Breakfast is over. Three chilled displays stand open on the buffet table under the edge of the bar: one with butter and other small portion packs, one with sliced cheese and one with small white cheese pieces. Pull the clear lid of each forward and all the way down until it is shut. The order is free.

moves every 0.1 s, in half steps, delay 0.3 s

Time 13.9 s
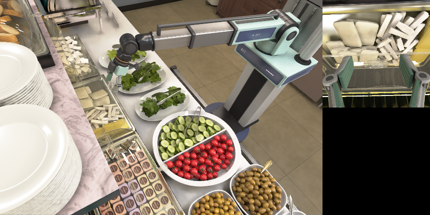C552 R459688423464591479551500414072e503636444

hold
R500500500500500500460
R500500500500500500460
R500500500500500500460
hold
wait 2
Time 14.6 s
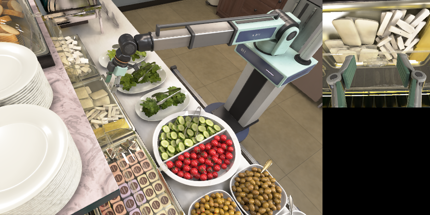C552 R458688423464591479551500414042e503636444

R505508502500500500492
R516522508
R530544516
R541568522
R542582524500500496500
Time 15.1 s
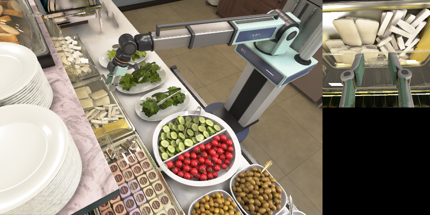C552 R459688424462590478551501414037e504637444

R537590522
R528584515
R519574509
R513558505
R508544503
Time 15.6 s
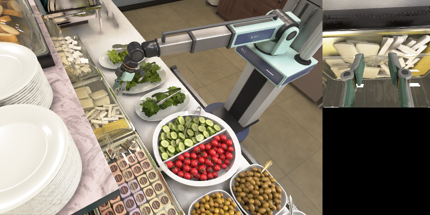C552 R467703429462590477551500414038e512650449

R504530500
R503522501
R502516499
R502514499
R502512499
